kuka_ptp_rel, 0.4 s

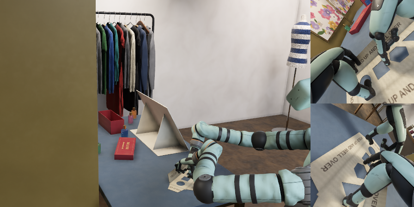R joints 80 27 -38 55 116 -98 -31, 629 -43 9, 1 -1 -100, -7 100 -1, 61, tips 13 -10 102, 14 89 104, 5 37 63. L joints 83 39 -63 98 63 -100 109, 622 53 28, 14 0 -99, -99 -6 -14, 26, tips 13 -13 91, 13 -66 91, 5 -37 63. Torso joints 140. Base. Camera 39 1166 707, 54 -80 -27, -82 -57 3

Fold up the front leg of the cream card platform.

R: PTP_REL {A1 0.00, A2 -0.01, A3 0.01, A4 -0.07, A5 0.01, A6 0.00, A7 -0.05}
R: GRIP(45.6)
R: SET_index({index_x -1.3, index_y 0.1, index_z -0.3})
L: PTP_REL {A1 0.03, A2 -0.18, A3 -0.02, A4 -0.60, A5 -0.23, A6 0.48, A7 -0.45}
L: GRIP(25.4)
